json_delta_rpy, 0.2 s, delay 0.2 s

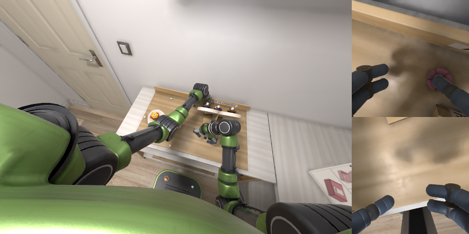R 397 -74 111, 0 0 -100, -17 -99 0, 42, tips 0 -30 130, 12 29 131, -12 29 131. L 700 -3 33, 16 22 -96, 22 -96 -18, 62, tips 0 40 139, 12 -39 140, -12 -38 140. Base. Camera 99 18 811, 49 14 -86, 28 -96 0

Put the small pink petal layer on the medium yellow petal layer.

{"left": {"position": {"x": -4.7, "y": 20.7, "z": 0.0}}}
